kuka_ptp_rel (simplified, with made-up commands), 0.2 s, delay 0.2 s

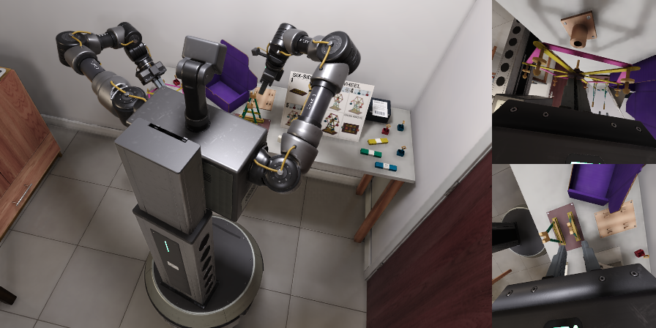R joints 122 4 -120 92 -45 33 -94, 523 13 204, -4 24 -97, 98 17 0, 30. L joints 97 76 -109 98 -68 52 11, 383 399 111, -20 -77 -60, 96 -27 2, 3. Torso joints 561. Base. Camera -501 -404 1174, 54 25 -80, 47 -88 5

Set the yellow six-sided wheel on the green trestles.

R: PTP_REL {A1 0.79, A2 5.02, A3 -0.37, A4 4.32, A5 -3.04, A6 -4.90, A7 9.99}
L: PTP_REL {A1 5.17, A2 -4.24, A3 1.93, A4 8.37, A5 -0.29, A6 -9.04, A7 5.37}
L: GRIP(0.3)
SET_torso({t1 1.0})
